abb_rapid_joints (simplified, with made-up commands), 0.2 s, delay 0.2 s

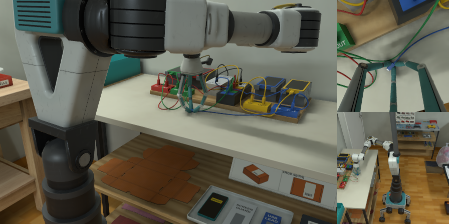R joints 91 36 -95 121 78 -83 -131, 533 -53 11, 9 2 -100, -80 -60 -8, 10, tips 0 -12 199, 9 8 198, -7 7 198. Torso joints 273. Base. Camera -380 -546 403, 78 51 -36, 55 -84 0
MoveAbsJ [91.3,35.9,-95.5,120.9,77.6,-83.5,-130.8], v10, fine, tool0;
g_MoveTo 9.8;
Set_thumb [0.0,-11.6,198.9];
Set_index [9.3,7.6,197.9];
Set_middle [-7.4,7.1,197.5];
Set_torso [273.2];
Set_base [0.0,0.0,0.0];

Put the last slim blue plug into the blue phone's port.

MoveAbsJ [96.7,36.9,-91.8,120.3,85.4,-87.4,-121.4], v300, fine, tool0;
g_MoveTo 0.0;
Set_thumb [0.0,1.4,194.9];
Set_index [-2.8,-1.5,194.0];
Set_middle [2.5,-1.8,193.8];
